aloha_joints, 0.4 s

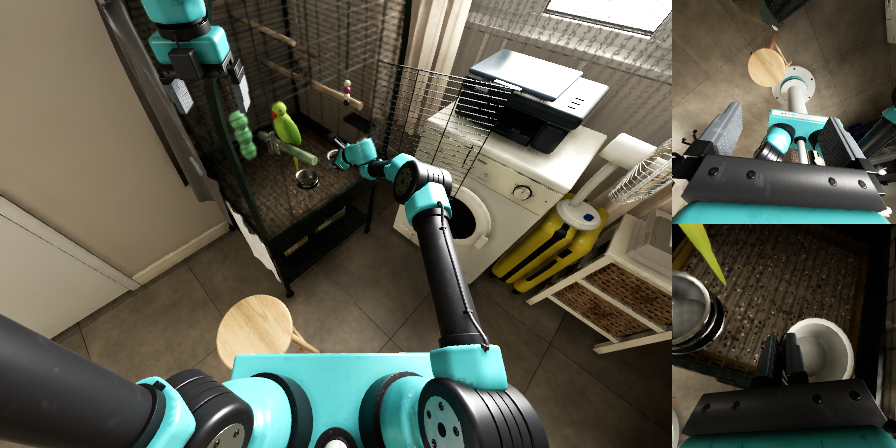R joints -1 81 52 -128 -26 57, 914 6 765, 47 61 -64, 88 -37 29, 9. L joints -25 9 98 -18 83 29, 486 213 1256, 0 0 -100, 0 -100 0, 94. Camera 43 -1 1492, 59 0 -81, -1 -100 0
[-0.442, 0.150, 1.711, -0.317, 1.441, 0.509, 1.00, -0.012, 1.420, 0.899, -2.228, -0.454, 0.992, 0.10]

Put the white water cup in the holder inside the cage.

[-0.443, 0.150, 1.711, -0.317, 1.441, 0.509, 1.00, -0.010, 1.418, 0.901, -2.228, -0.454, 0.991, 0.30]
